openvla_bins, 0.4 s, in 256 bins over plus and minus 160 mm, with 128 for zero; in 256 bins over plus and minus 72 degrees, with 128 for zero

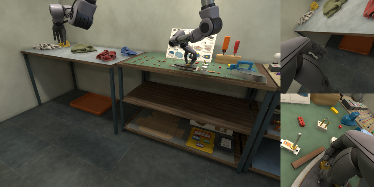R 388 -248 1236, -1 90 44, 100 2 -2, 17, tips 14 31 124, 22 64 125, 5 62 125, -12 43 56, -28 40 50. L -546 -366 1119, -1 90 43, 47 39 -79, 96, tips 15 12 123, 26 -105 124, 5 -106 125, -16 -106 122, -40 -102 103. Base. Camera 1141, 1 -90 -43

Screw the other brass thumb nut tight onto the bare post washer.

129 128 128 128 141 134 7 128 128 128 128 128 128 128 128 128 128 128 128 128 128 128 128 128 128 128 128 128 255 128 128 128 128 128 128 128 128 128 128 128 128 128 128 128 128 128 128
